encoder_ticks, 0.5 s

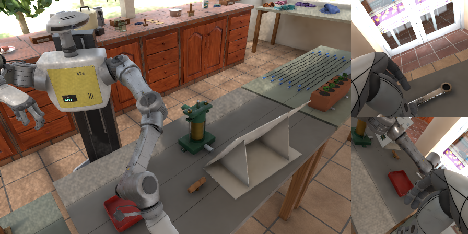R joints 111 70 -77 128 107 -53 25, 518 -64 303, 0 0 -100, 49 87 0, 41, tips 14 22 135, 26 80 135, 7 80 135, -11 43 71. L joints 80 38 -89 48 62 -53 85, 920 317 33, 15 -13 -98, -78 -63 -4, 14, tips 16 -29 122, 18 -72 124, 7 -47 80, -11 -43 71. Torso joints 595. Base. Camera 1246 322 765, -81 12 -57, 17 99 -3
3311,2847,1167,3499,3262,1444,2327,41,14,22,135,26,80,135,7,80,135,-11,43,71,2964,2476,1033,2594,2753,1449,3019,14,16,-29,122,18,-72,124,7,-47,80,-11,-43,71,595,0,0,2048

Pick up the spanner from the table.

3311,2848,1167,3499,3263,1443,2327,25,16,35,133,25,72,134,7,71,134,-11,44,71,2945,2465,1006,2582,2750,1483,3040,14,16,-29,122,17,-72,124,7,-47,80,-11,-43,72,595,0,0,2048
